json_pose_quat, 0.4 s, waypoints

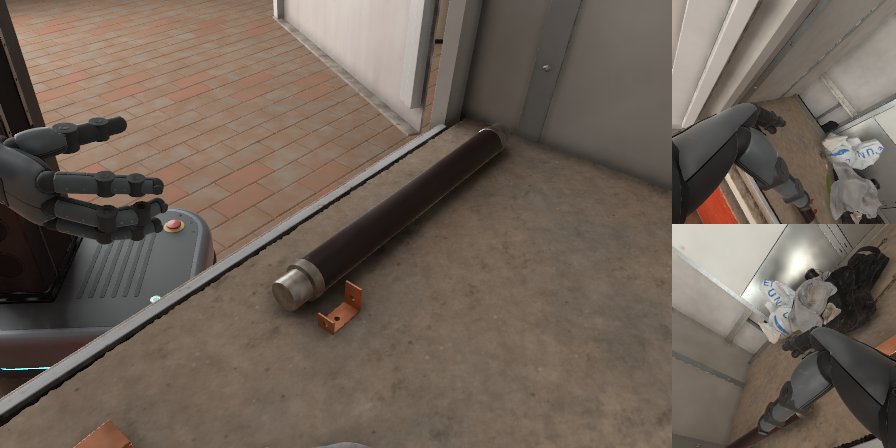R 258 -431 243, 89 45 -10, 44 -89 -16, 96, tips 17 -13 122, 29 106 124, 6 107 125, -18 107 121. L 505 51 336, 4 -97 -24, -96 -10 25, 96, tips 17 13 122, 29 -106 124, 6 -107 125, -18 -107 121. Camera 409 -897 520, 9 79 -61, 100 -8 4
{"right": {"position": [0.258, -0.431, 0.243], "rotation": [0.208, -0.732, -0.116, -0.639], "gripper": 0.096, "thumb": [0.017, -0.013, 0.122], "index": [0.029, 0.106, 0.124], "middle": [0.006, 0.107, 0.125], "ring": [-0.018, 0.107, 0.121]}, "left": {"position": [0.505, 0.051, 0.336], "rotation": [0.482, 0.635, -0.466, 0.384], "gripper": 0.096, "thumb": [0.017, 0.013, 0.122], "index": [0.029, -0.106, 0.124], "middle": [0.006, -0.107, 0.125], "ring": [-0.018, -0.107, 0.121]}}

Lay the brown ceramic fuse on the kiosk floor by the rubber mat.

{"right": {"position": [0.293, -0.450, 0.248], "rotation": [0.264, -0.633, 0.044, -0.726]}}
